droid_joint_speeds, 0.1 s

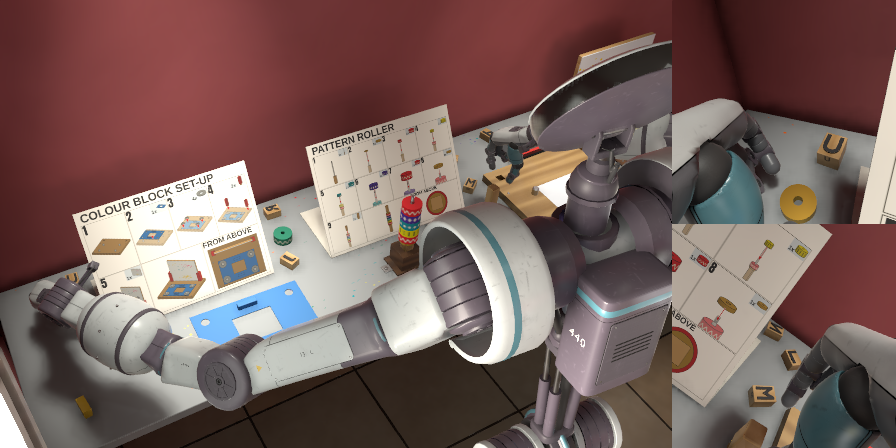R joints 64 66 -79 103 49 -43 41, 663 -358 133, 0 0 -100, 98 18 1, 28, tips 21 24 153, 22 91 155, 9 55 93. L joints 35 41 11 44 47 -44 10, 712 796 36, 30 -30 -91, -71 -71 0, 34, tips 23 -21 139, 23 -96 140, 9 -55 94. Torso joints 569. Base. Camera -611 716 1467, 65 -30 -70, -40 -92 2

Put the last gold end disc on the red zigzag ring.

[0.00, 0.00, 0.00, 0.00, 0.00, 0.00, 0.00, 0.77, 0.000, 0.000, 0.000, 0.000, 0.000, 0.000, 0.000, 0.000, 0.000, 0.07, -0.02, -0.03, -0.10, -0.01, 0.04, -0.04, 0.71, 0.000, 0.000, 0.000, 0.000, 0.000, 0.000, 0.000, 0.000, 0.000, 0.000, 0.000, 0.000, 0.00]
